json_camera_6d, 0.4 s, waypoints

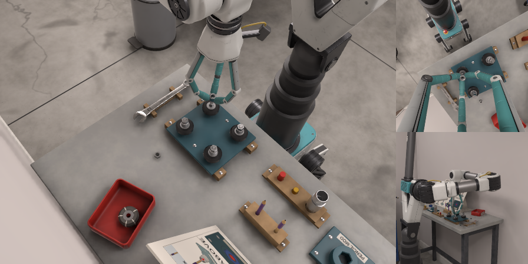R 32 -81 780, -6 51 86, -27 82 -51, 11, tips 0 -11 199, 12 7 199, -10 6 199. Camera 705, 6 -52 -86
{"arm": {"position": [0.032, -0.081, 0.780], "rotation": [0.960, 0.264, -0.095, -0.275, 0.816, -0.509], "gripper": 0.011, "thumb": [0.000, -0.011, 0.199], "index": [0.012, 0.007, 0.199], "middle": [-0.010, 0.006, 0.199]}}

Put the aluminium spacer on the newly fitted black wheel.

{"arm": {"position": [0.031, -0.077, 0.787], "rotation": [0.960, 0.265, -0.094, -0.275, 0.816, -0.509], "gripper": 0.000, "thumb": [0.000, -0.003, 0.196], "index": [0.001, 0.001, 0.195], "middle": [0.001, 0.000, 0.194]}}
